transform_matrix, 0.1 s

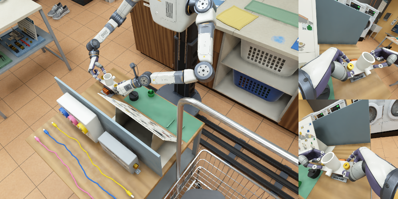R 562 -177 78, 0 82 -57, 100 0 0, 22, tips 15 21 124, 15 73 125, 7 44 66, -10 41 59, -22 41 53. L 562 -45 79, -6 -81 -58, -100 7 0, 19, tips 15 -23 124, 15 -71 125, 6 -43 74, -10 -40 66, -22 -39 59. Base. Camera 1075 785 1146, -41 -45 -79, -65 75 -8
right matrix: -0.001 1.000 -0.001 0.562 0.574 0.002 0.819 -0.177 0.819 0.000 -0.574 0.078; gripper: 0.022; thumb: 0.015 0.021 0.124; index: 0.015 0.073 0.125; middle: 0.007 0.044 0.066; ring: -0.010 0.041 0.059; little: -0.022 0.041 0.053
left matrix: -0.041 -0.998 -0.057 0.562 -0.577 0.070 -0.814 -0.045 0.816 -0.001 -0.578 0.079; gripper: 0.019; thumb: 0.015 -0.023 0.124; index: 0.015 -0.071 0.125; middle: 0.006 -0.043 0.074; ring: -0.010 -0.040 0.066; little: -0.022 -0.039 0.059
base: 0.000 0.000 0.000

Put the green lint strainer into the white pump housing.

right matrix: 0.000 1.000 -0.002 0.562 0.574 0.002 0.819 -0.177 0.819 -0.001 -0.574 0.080; gripper: 0.024; thumb: 0.015 0.020 0.124; middle: 0.007 0.044 0.072; ring: -0.010 0.040 0.064; little: -0.022 0.041 0.056
left matrix: -0.042 -0.998 -0.057 0.561 -0.577 0.070 -0.814 -0.045 0.816 -0.001 -0.578 0.081; middle: 0.006 -0.043 0.075; little: -0.021 -0.039 0.059
